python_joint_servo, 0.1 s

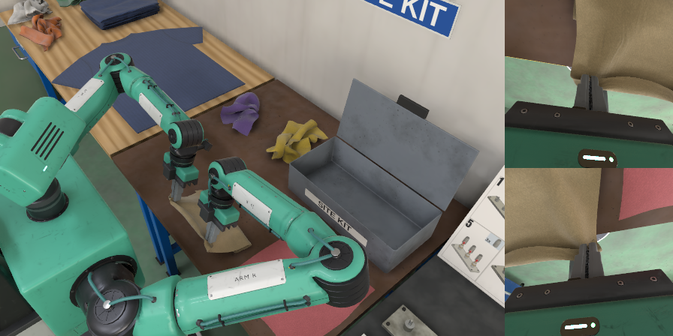R joints 105 35 -101 127 -62 81 -93, 354 -97 94, -33 0 -94, -1 -100 0, 2. L joints 96 34 -91 126 113 -89 91, 359 85 94, -31 0 -95, -2 -100 0, 2. Torso joints 503. Base. Camera 49 -682 1012, 43 56 -71, 78 -62 -2
right.servo_j([1.839, 0.610, -1.770, 2.212, -1.082, 1.414, -1.615])
right.gripper.move(0.002)
left.servo_j([1.667, 0.586, -1.581, 2.198, 1.968, -1.550, 1.590])
left.gripper.move(0.002)
torso.move(0.503)
base.move(0.000, 0.000, 0.000)

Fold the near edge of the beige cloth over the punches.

right.servo_j([1.825, 0.613, -1.770, 2.236, -1.075, 1.403, -1.599])
right.gripper.move(0.006)
left.servo_j([1.653, 0.584, -1.584, 2.217, 1.977, -1.539, 1.609])
left.gripper.move(0.000)
